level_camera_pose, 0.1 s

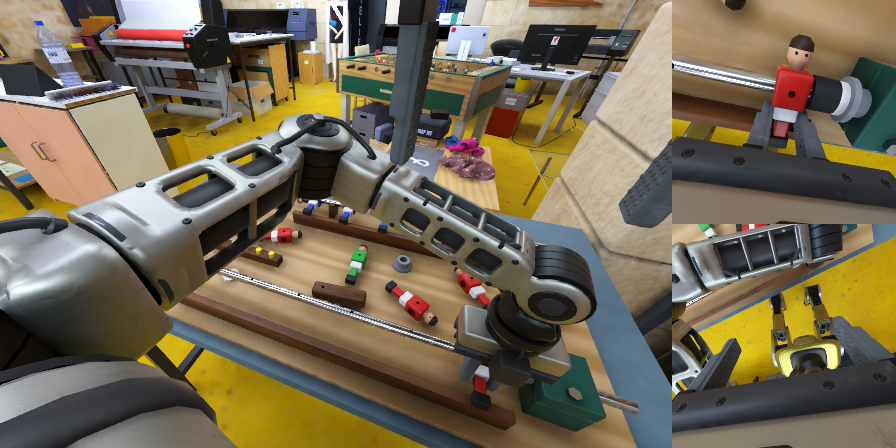R 96 66 134, 0 100 0, 84 0 -54, 110. L 213 419 157, -1 100 -4, 94 0 -35, 25. Base. Head 33 39. Camera 483, 0 63 78, 100 0 0
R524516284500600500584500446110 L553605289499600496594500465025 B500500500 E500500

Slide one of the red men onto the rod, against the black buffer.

R524516283 L553604289499600496594500465038 E500499
